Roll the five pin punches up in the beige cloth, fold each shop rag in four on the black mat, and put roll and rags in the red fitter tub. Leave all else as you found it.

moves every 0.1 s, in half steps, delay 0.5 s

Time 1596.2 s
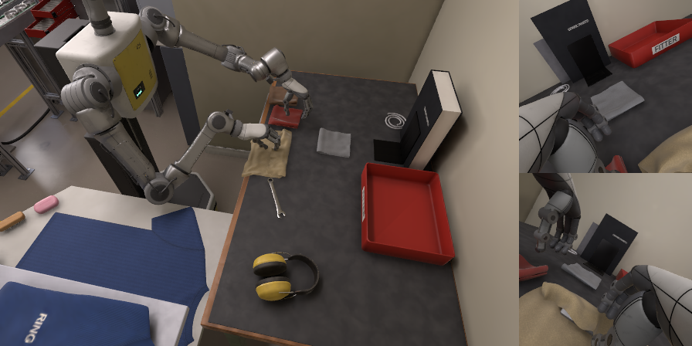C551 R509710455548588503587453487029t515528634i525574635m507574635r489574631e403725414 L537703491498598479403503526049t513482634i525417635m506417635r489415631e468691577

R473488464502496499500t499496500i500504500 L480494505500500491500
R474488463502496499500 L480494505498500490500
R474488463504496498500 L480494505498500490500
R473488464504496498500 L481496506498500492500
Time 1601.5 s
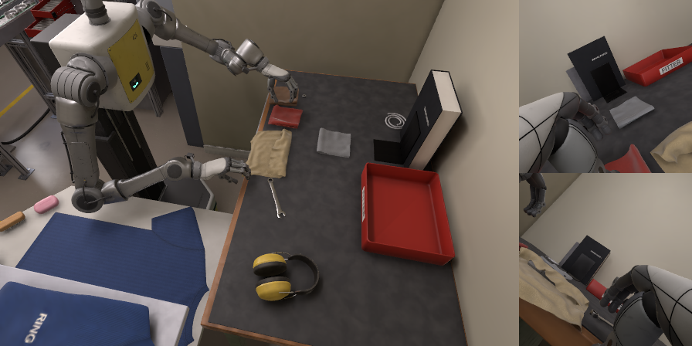C551 R482717419570571502571430502052t513517634i525585635m507585635r489585631e346720405 L525693503522594473407529524049t513482634i525417635m506417635r489415631e454692595

R509498524500500496500 L498500510497502499500
R507498525500500496500 L497500508
R506498528 L495500509
R504498529 L498502510
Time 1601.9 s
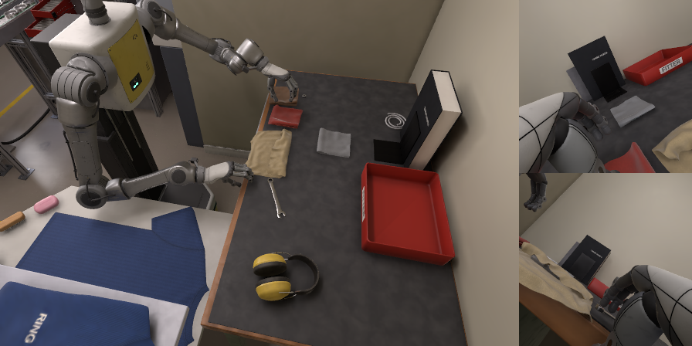C551 R485721421573569502569427501052t513517634i525585635m507585635r489585631e347723412 L525694505523594473408529525049t513482634i525417635m506417635r489415631e452692597

R504498529 L498502510
R505498524t500502499 L497500508499500498500
R503498521500500500500 L496498506
R501498517t500503499 L497498503
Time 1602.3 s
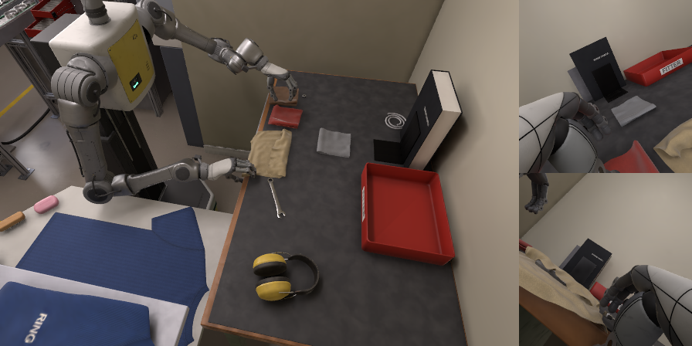C551 R487721427575566502566425501054t513515634i525585635m507585635r489585631e349726419 L524694507523593472408530525049t513482634i525417635m506417635r489415631e451693599

R501498513
R501498506t500502500 L498500501
Rt500502501
hold
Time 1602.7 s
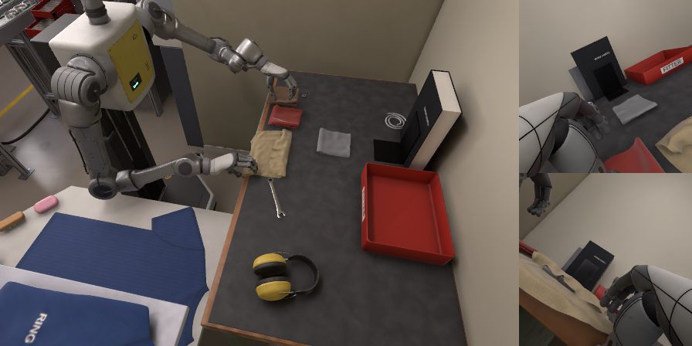C551 R489721433575567502567425501053t513515634i525585635m507585635r489585631e351727423 L524694509523593471408531525049t513482634i525417635m506417635r489415631e449693600

hold
hold
hold
hold
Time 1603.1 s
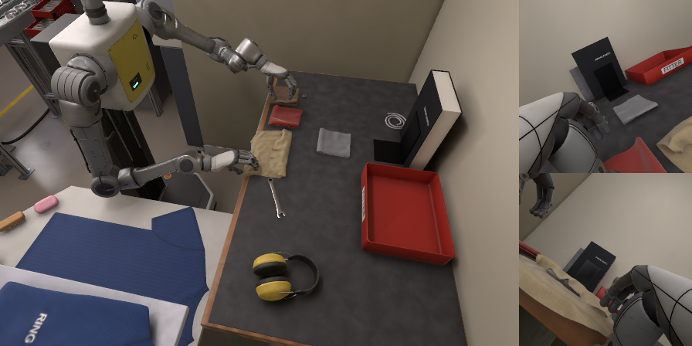C551 R489721435575567502567425501053t513516633i525585635m507585635r489585631e351727425 L524695509523593471408531525049t513482634i525417635m506417635r489415631e449693601

hold
R499498503500502500500
R501498506t500499500i500502500m500502500r500502500e507502501
R501498511499502503500t500498499i500503500m500503500r500504500e508502503
R500498513500504504500r500503500e510504513
R501498517501506506500t500498500
R500498520501506506500r500501500 L497498499
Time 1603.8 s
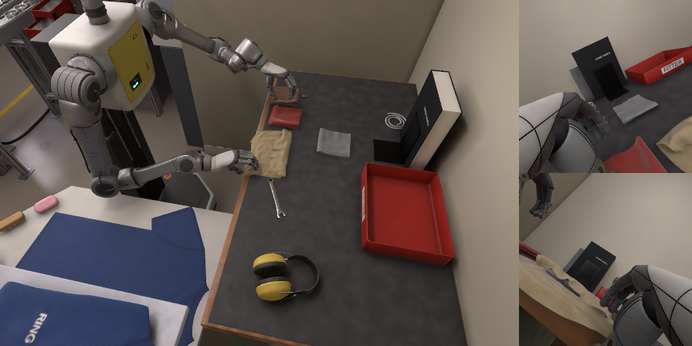C551 R489721435574567501567426501052t513517634i525585635m507585635r489585631e351727425 L524695509523593471408531525049t513482634i525417635m506417635r489415631e449693601

R500500520501506506500t499496500i500503500m500503500r500503500
R503500521501506506500e517502512
R503500521501504506500e519500498
R504500518499502507500e521500493
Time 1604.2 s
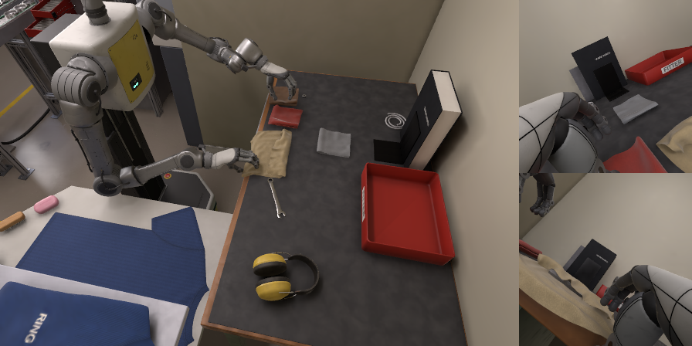C551 R489721438572569499569428499057t513515634i525588635m507588635r489588631e353728428 L524695509523593471408531525049t513482634i525417635m506417635r489415631e449693601

R504500518499502507500t500498500i500502500m500502500r500502500e522500490
R506498517501502506500e524500489
R506500519501502506500e524500491
R505500520501502506500e524498491
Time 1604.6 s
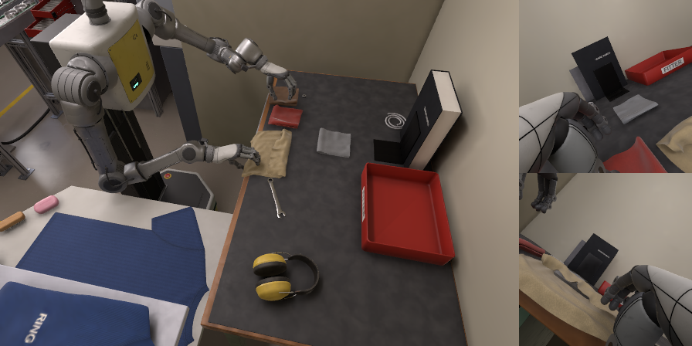C551 R490722442569573497572431496063t512511634i525590635m507591635r489591631e356728431 L524695509523593471408531525049t513482634i525417635m506417635r489415631e449693600

R503500516e521498488
R503498512500500504500e520498486
R502498510e519498485
R501498506501502502500e515496484
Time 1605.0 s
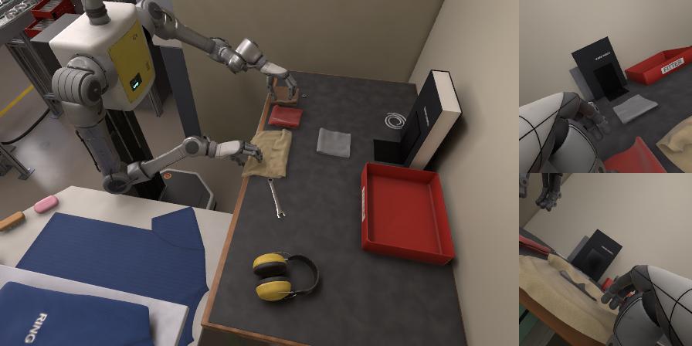C551 R492722446565576495576435495067t512509634i525592635m507592635r489593631e360729429 L524695509523593471408531525049t513482634i525417635m506417635r489415631e449693600

hold
R498498501
hold
hold
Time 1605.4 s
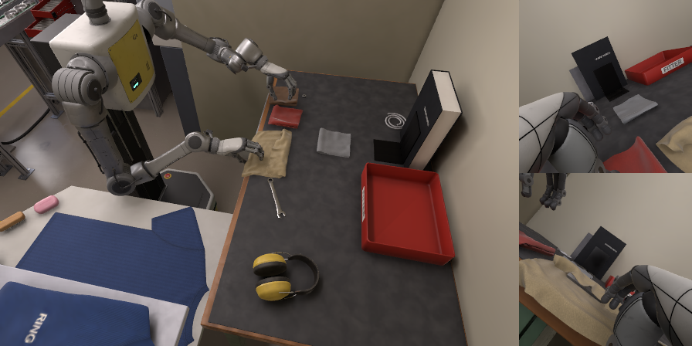C551 R493722449562578495578438494067t512509634i525592635m507593635r489593631e364728427 L524695509523593471408531525049t513482634i525417635m506417635r489415631e449693600

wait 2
R497500499501500502500
R499502498500500504500
R500502500501500506500
R500504500502500508500
R497502499502500508500
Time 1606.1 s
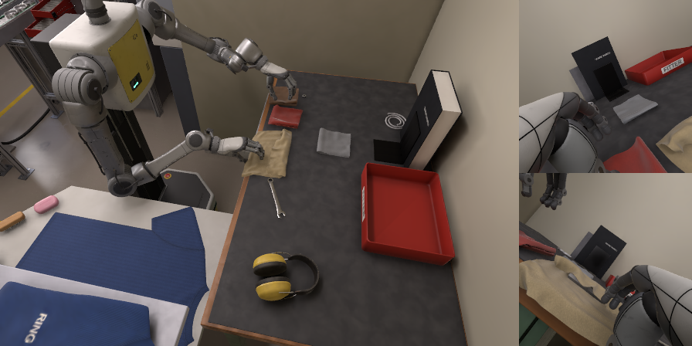C551 R493722450562578495578438493067t512509634i525592635m507593635r489593631e365728426 L524695509523593471408531525049t513482634i525417635m506417635r489415631e449693600

R497502499501500506500
R500502500500500504500
R500500500499500503500
hold
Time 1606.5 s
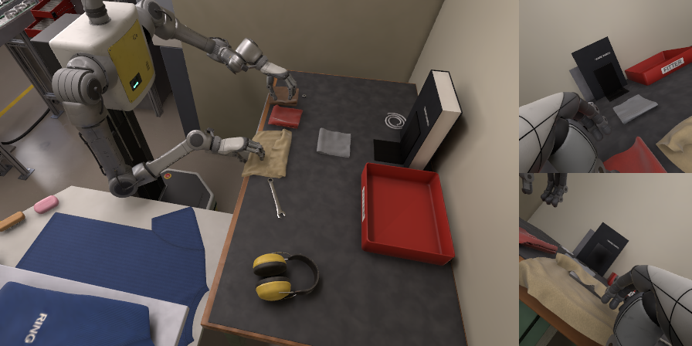C551 R493723450558581495581442493067t512509634i525592635m507593635r489593631e366728424 L524695509523593471408531525049t513482634i525417635m506417635r489415631e449693600

hold
hold
hold
hold
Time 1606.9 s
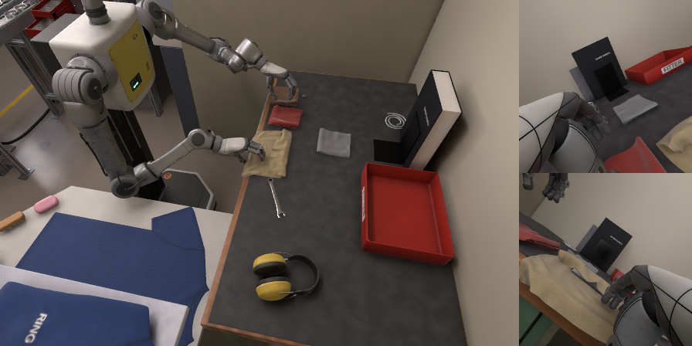C551 R493724450555583495583445493067t512509634i525592635m507593635r489593631e368727424 L524695509523593471408531525049t513482634i525417635m506417635r489415631e449693600

hold
hold
R497500497
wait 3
R500500500
hold
R497502499
R497502499
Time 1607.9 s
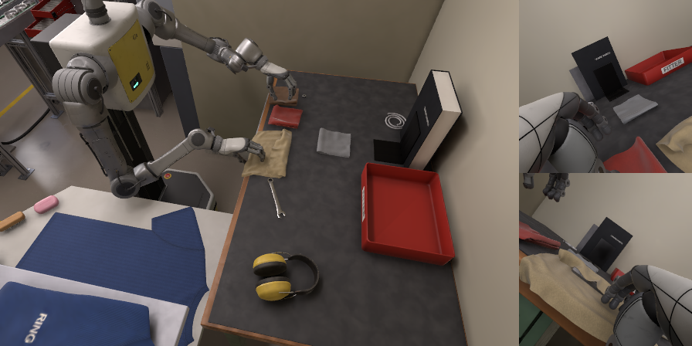C551 R493724449555583495583445493067t512509634i525592635m507593635r489593631e368727424 L524695509523593471408531525049t513482634i525417635m506417635r489415631e449693600

hold
hold
hold
hold
Rm499499500
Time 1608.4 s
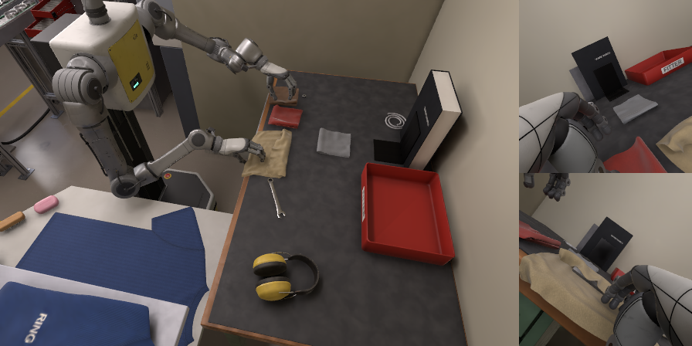C551 R493725450555583495583445493067t512509634i525593635m507593635r489593631e368727424 L524695509523593471408531525049t513482634i525417635m506417635r489415631e449693600

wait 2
R497502499i500500501
R497504499
R497506499
R499508498
Ri500498500m500497501
Ri500497500
Rm500496501
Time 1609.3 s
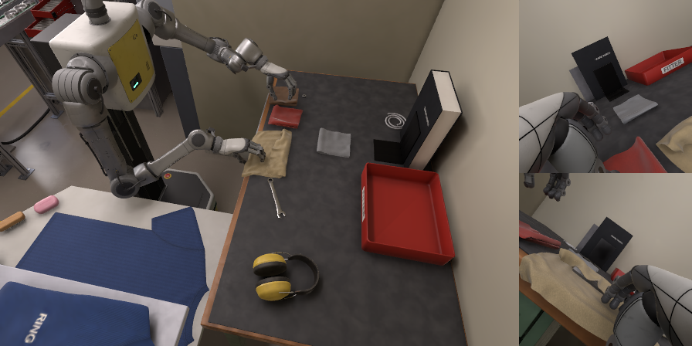C551 R493725450555583495583444493068t512509634i525593636m506594635r489593631e367727424 L524695509523593471408531525049t513482634i525417635m506417635r489415631e449693600

hold
Ri500496500m500495500
Rm500494500
hold
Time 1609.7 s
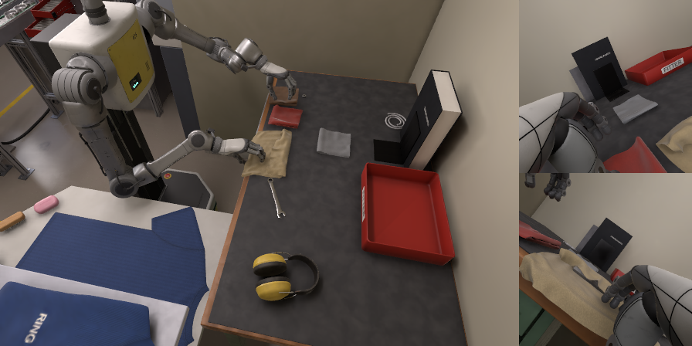C551 R493725450556582495582443493069t512509634i525594636m506595636r489593631e367727424 L524695509523593471408531525049t513482634i525417635m506417635r489415631e449693600

hold
Ri500496499m500494499
R497508499m500493499
R496508500i500496499
R492506502i500496500
R492506502m500492500
R491506500
R489506501i500496501m500491500
R489506501
R489506501i499496501
R489508501m500491499
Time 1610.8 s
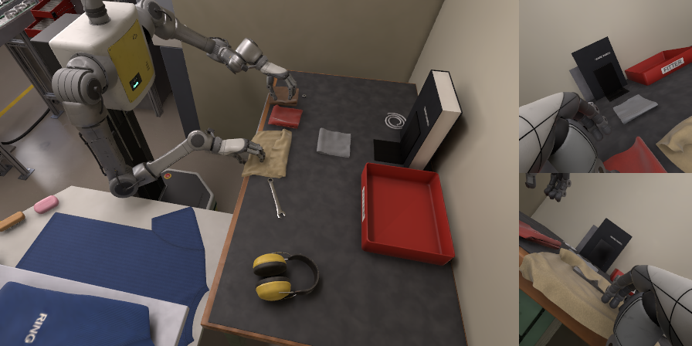C551 R492725450556582495582443493068t512509634i525593635m506595635r489593631e366728424 L524695509523593471408531525049t513482634i525417635m506417635r489415631e449693600

R489508501
R489508501
R489508501m500491499
R489508501
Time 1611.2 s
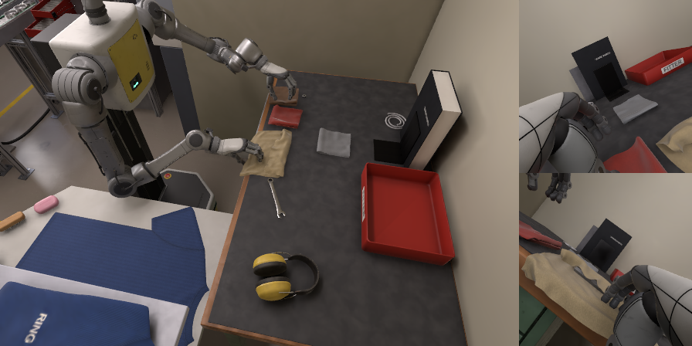C551 R491725450556582495582443493068t512509634i525593636m507594635r489593631e365728425 L524695509523593471408531525049t513482634i525417635m506417635r489415631e449693600

R491508500
R492508502m500491499
R492508502i500495499
hold
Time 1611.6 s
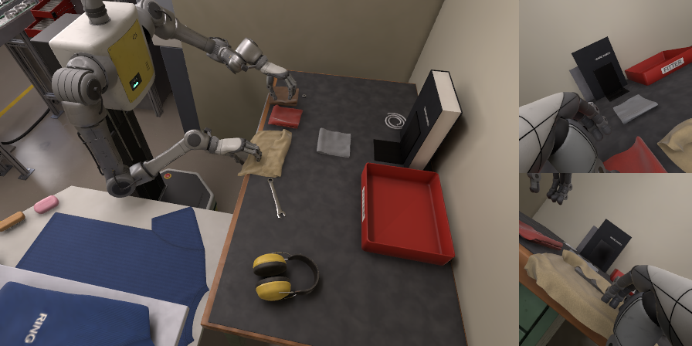C551 R489725450556582495582443493068t512509634i524593636m507594635r489593631e363728425 L524695509523593471408531525049t513482634i525417635m506417635r489415631e449693600

Rm499491500
hold
Ri500497500
hold
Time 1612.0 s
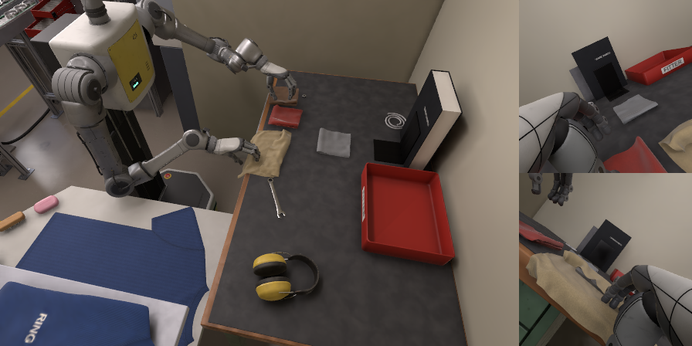C551 R488725451557582495582443493068t512509634i524593636m507593635r489593631e362728425 L524695509523593471408531525049t513482634i525417635m506417635r489415631e449693600

hold
Ri500498501
R497506499502500499500t500499500i501500501m499492500r500502500
R496502500499500489500m499493500
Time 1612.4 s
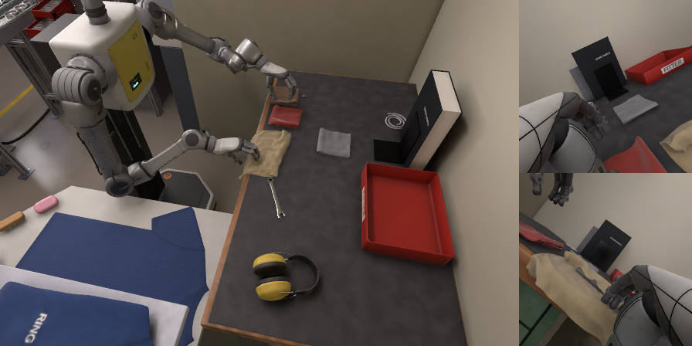C551 R487725451557582495582443493067t512509634i525591635m506593635r489593631e362728425 L524695509523593471408531525049t513482634i525417635m506417635r489415631e449693600

R495500502499500483500i500501500e473502517
R495496504501500482500t500497500i500504500m500498500r500502500e475502513
R495494504499500483500t500499501i499502500m501500500r500500501e481502511
R496494506499500483500t499496500i500505500m501508500r500503500e485500511
R497496508500500485500t500501500i500500499m501506500r500499500
R500498509t500498500i500503500m500509500r500503500e496500511
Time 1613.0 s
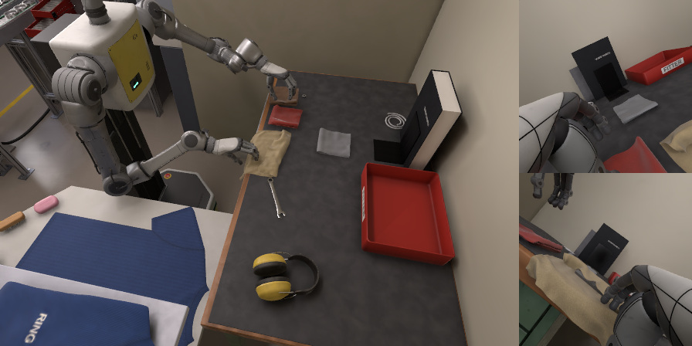C551 R487725451562578495578437494065t512508634i525592636m506588636r488595631e358728428 L524695509523593471408531525049t513482634i525417635m506417635r489415631e449693600

R501502511500500496500t500497500i500503500m500506500r500503500e504500500
R501500511t500499500i500501500m500502500r500501500e506502499
R501502511499500498500t500498500i500502500m500503500r500502500e505502502
R502500510500500496500m500502500e507500501
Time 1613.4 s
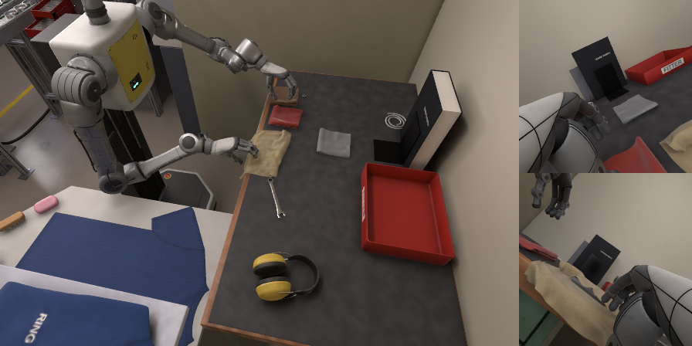C551 R487724453572569494569428494072t511506634i525595635m507593636r488596631e354728431 L524695509523593471408531525049t513482634i525417635m506417635r489415631e449693600

R502500510t500499500i500501500m500501500r500501500
R502500508501498497500t500499500i500501500m500501500r500501500
R501500511499498498500t500499500e507500497
R501500511498500496500e509500496
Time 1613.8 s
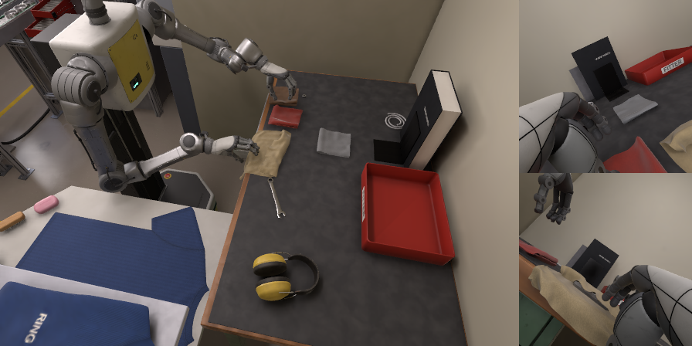C551 R488724455573568494568427494077t511504634i525597635m507598636r488598631e354729431 L524695509523593471408531525049t513482634i525417635m506417635r489415631e449693600

R502502510t500499500i500501500m500501500r500501500e508502498
R502502510501500497500t500499500e508502498
R502500510501500497500e507500497
R502500508500500496500t500501500i500499500m500499500r500499500e508500494
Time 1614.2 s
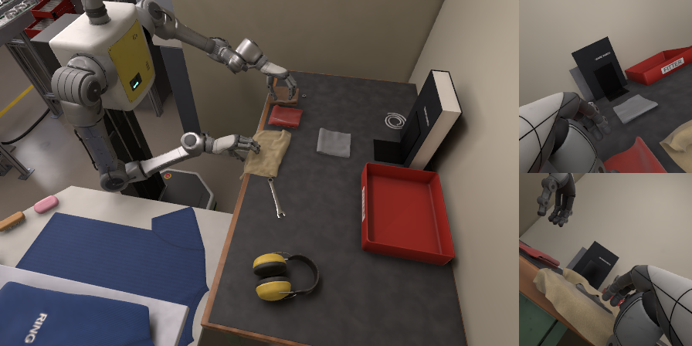C551 R489724457574566494566425495080t511503634i525599636m507600636r488600631e355728432 L524695509523593471408531525049t513482634i525417635m506417635r489415631e449693600

R503500503499500494500t500504500e510500489
R505500498499500494500t500501500e512498483
R507498497499498494500t500501500r500498500e514496478
R507498497499498494500t500506500i500496500m500498499r500497500e516498477
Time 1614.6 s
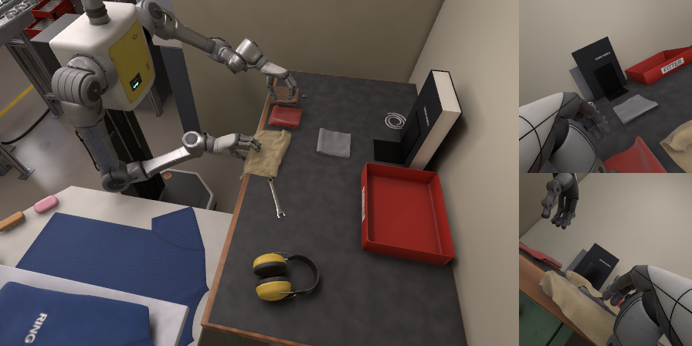C551 R490725460576565494565424494082t511502634i525600636m507600636r488601631e356729432 L524695509523593471408531525049t513482634i525417635m506417635r489415631e449693600

R507500497501500493500t500501500i500499500m500499500r500499500e514498483 L497498499
R505500498500500491500t500503500i500496500m500496500r500497500e510498489
R505500498498500492500t500504500m500498500
R505500498499500494500t500509500i500495500m500497500r500495500
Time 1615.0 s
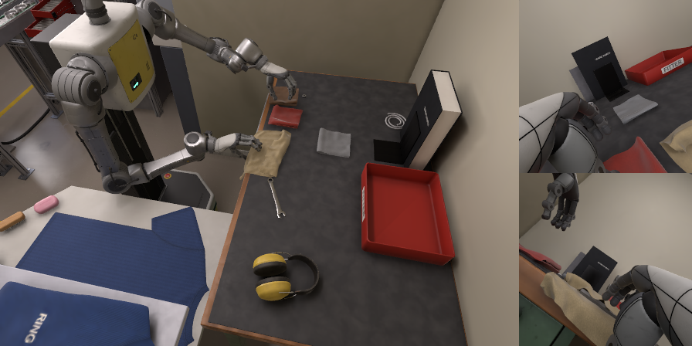C551 R491724460579561493561421495079t511504634i525599636m507599636r488599631e358728429 L524695509523593471408531525049t513482634i525417635m506417635r489415631e449693600

R503496497t500501500i500499500m500498500r500498500
R499494498t500501500i500497500m500495500r500496500
R497494499501500502500t500499500i500501500m500499500r500497500
R496494500t500506500i500497500r500496500
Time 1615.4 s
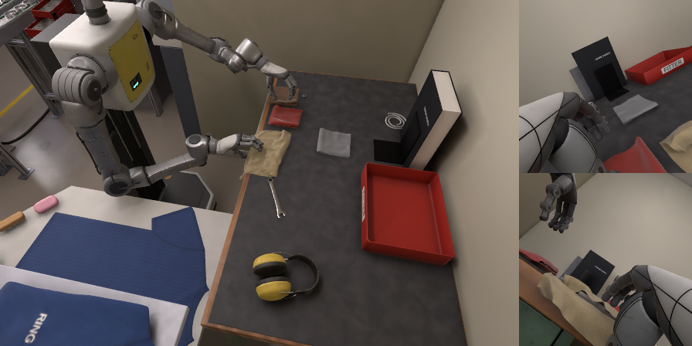C551 R493725459582557493557418495072t511507634i525595636m507596635r488596631e360728426 L524695509523593471408531525049t513482634i525417635m506417635r489415631e449693600

R496494500499500503500t501510500i500496500m500499500r500497500
R496494500500500504500t500510499i500494500
R496492500t500498500i500499500m500496500r500497500e504500500
R497494499501500502500i500498500m500495500r500495500e508498490
